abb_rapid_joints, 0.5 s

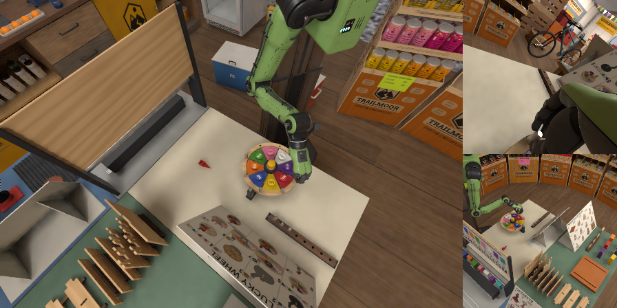R joints -15 14 125 -70 13, 410 -231 75, 7 -9 -99, 99 -11 8, 11, tips 15 35 123, 23 61 125, 5 60 125, -10 42 57. Torso joints 829. Base. Camera 630 -526 849, -46 9 -89, 31 95 -6
MoveAbsJ [-14.6,13.6,124.8,-69.8,13.1], vmax, fine, tool0;
g_MoveTo 10.7;
Set_thumb [15.0,34.5,123.4];
Set_index [23.0,61.0,124.9];
Set_middle [5.5,59.5,125.4];
Set_ring [-9.9,42.4,56.7];
Set_torso [828.7];
Set_base [0.0,0.0,0.0];

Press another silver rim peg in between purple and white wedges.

MoveAbsJ [-3.1,17.2,116.7,-73.8,18.2], vmax, fine, tool0;
g_MoveTo 30.7;
Set_thumb [14.5,24.3,124.7];
Set_index [24.0,69.8,125.9];
Set_middle [6.2,70.3,125.4];
Set_ring [-9.9,40.5,65.6];
